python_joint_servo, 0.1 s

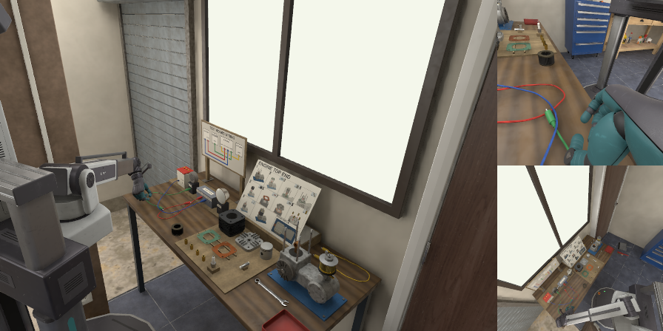R joints -24 71 218 156 108 13, 603 123 807, 24 -45 -86, -92 -39 -6, 6, tips 18 30 104, 18 66 105, 6 36 87, -9 32 78, -18 32 70. Torso joints 706. Base. Camera -615 -978 1729, 84 35 -40, 40 -92 4
arm.servo_j([-0.417, 1.237, 0.218, 2.718, 1.878, 0.221])
arm.gripper.move(0.006)
arm.move_thumb(0.018, 0.030, 0.104)
arm.move_index(0.018, 0.066, 0.105)
arm.move_middle(0.006, 0.036, 0.087)
arm.move_ring(-0.009, 0.032, 0.078)
arm.move_little(-0.018, 0.032, 0.070)
torso.move(0.706)
base.move(0.000, 0.000, 0.000)

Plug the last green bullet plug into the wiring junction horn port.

arm.servo_j([-0.407, 1.237, 0.219, 2.726, 1.882, 0.218])
arm.gripper.move(0.005)
arm.move_ring(-0.009, 0.031, 0.078)
